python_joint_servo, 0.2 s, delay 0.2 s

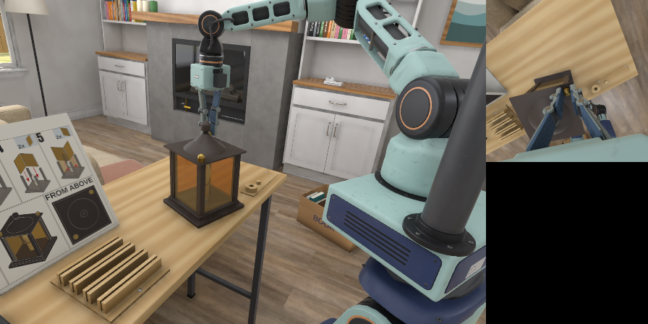R joints 21 58 70 88 124 -75 43, 547 190 1006, 0 0 -100, 24 -97 0, 17. Torso joints 404. Base. Camera -228 571 1277, 77 -51 -39, -52 -85 8
arm.servo_j([0.358, 1.009, 1.223, 1.529, 2.164, -1.303, 0.748])
arm.gripper.move(0.017)
torso.move(0.404)
base.move(0.000, 0.000, 0.000)

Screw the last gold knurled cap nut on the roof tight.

arm.servo_j([0.349, 0.991, 1.195, 1.531, 2.190, -1.290, 0.968])
arm.gripper.move(0.000)
torso.move(0.405)
